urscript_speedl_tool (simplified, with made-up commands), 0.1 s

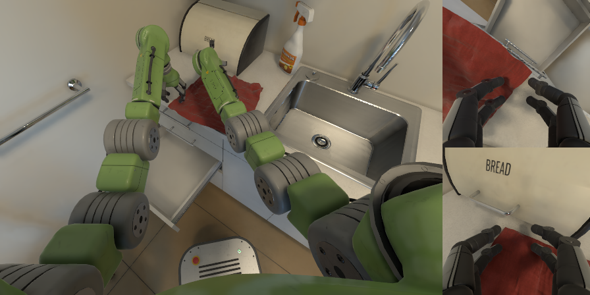R -34 512 775, 7 61 79, 100 0 -9, 50, tips 19 -33 147, 18 33 147, -18 34 147, -18 -34 146. L -199 520 589, 0 98 19, -100 0 0, 40, tips 18 27 147, 18 -28 147, -18 -27 147, -18 26 147. Camera 1463, 0 84 54, 100 0 0

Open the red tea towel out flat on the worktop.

right: speedl(in_tool([0.043, 0.092, -0.114, -0.07, -0.16, 0.04]), a=5)
right: rq_move(154)
right: set_thumb([0.000, 0.000, 0.000])
right: set_index([0.000, 0.000, 0.000])
right: set_middle([0.000, 0.000, 0.000])
right: set_ring([0.000, 0.000, 0.000])
left: speedl(in_tool([0.030, -0.043, -0.141, 0.05, -0.01, 0.25]), a=5)
left: rq_move(177)
left: set_thumb([0.000, 0.000, 0.000])
left: set_index([0.000, 0.000, 0.000])
left: set_middle([0.000, 0.000, 0.000])
left: set_ring([0.000, 0.000, 0.000])
